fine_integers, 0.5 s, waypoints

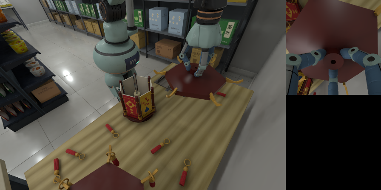R 556 -184 301, 0 0 -100, 100 2 0, 29, tips 0 -23 146, 20 11 146, -19 11 146. Base. Camera 649 -595 562, -47 55 -69, 81 58 -8
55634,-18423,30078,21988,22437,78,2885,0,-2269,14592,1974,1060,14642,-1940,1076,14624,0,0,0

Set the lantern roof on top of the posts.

36417,-23748,30607,22642,21709,174,1414,0,-1168,14137,347,173,13871,-408,189,13833,21,4,0
